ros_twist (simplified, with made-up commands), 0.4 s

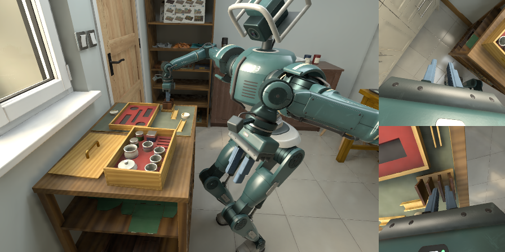R 286 -530 68, 0 0 -100, -45 -89 0, 16. L 387 378 232, 34 0 -94, -1 -100 -1, 26. Base. Camera 638 694 578, -33 -81 -49, -93 37 1

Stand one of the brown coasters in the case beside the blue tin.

right_twist: {linear: {x: -0.001, y: 0.001, z: -0.019}, angular: {x: 0.02, y: -0.01, z: 0.02}}
right_gripper: {position: 0.016}
left_twist: {linear: {x: 0.000, y: 0.000, z: 0.000}, angular: {x: 0.00, y: 0.00, z: 0.00}}
left_gripper: {position: 0.026}
cmd_vel: {linear: {x: 0.000, y: 0.000}, angular: {z: 0.000}}
